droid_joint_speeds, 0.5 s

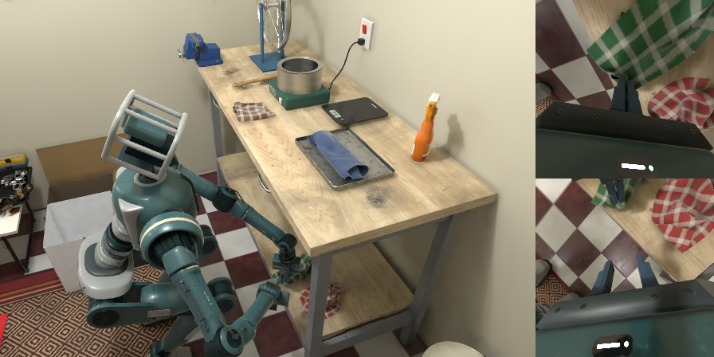R joints 22 62 -60 110 -120 42 -15, 379 -219 348, 27 41 -87, 84 -55 0, 40. L joints 55 -19 -86 26 -118 68 -73, 469 -95 290, -2 -2 -100, 85 -53 -1, 3. Torso joints 10. Base. Camera 42 -1081 1647, 27 75 -61, 94 -34 -1

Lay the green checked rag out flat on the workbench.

[0.00, 0.00, 0.00, 0.00, 0.00, 0.00, 0.00, 0.64, 0.00, -0.03, 0.02, -0.07, 0.02, -0.01, -0.05, 0.66, 0.000, 0.000, 0.000, 0.000]
